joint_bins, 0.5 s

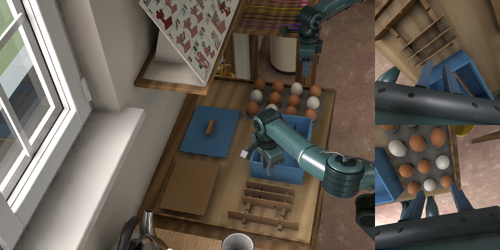R joints 121 74 -114 116 -80 91 -129, 384 -341 171, 0 0 -100, -18 -98 0, 53. L joints 104 17 -110 79 -73 77 -92, 518 61 119, 0 0 -100, 50 -87 0, 22. Torso joints 397. Base. Camera 513 1111 1428, 15 -68 -72, -99 -10 -11

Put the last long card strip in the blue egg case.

128 128 128 128 128 128 128 124 128 159 125 136 124 129 33 52 128 128 128 128
